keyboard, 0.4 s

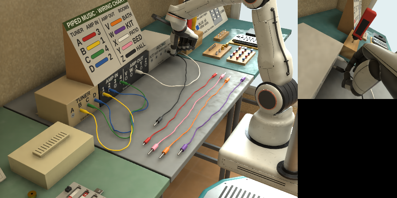R 133 754 1649, -16 98 11, 53 -1 85, 0, tips 25 56 156, 27 76 158, 9 62 105, -14 57 94, -31 55 84. Base. Camera 800, 0 52 85, 100 0 0

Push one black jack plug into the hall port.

> a10 r2 w6 thumb 0 2 -2 index 0 -4 -2 middle 0 0 -6 ring 0 0 -4 little 1 1 -5
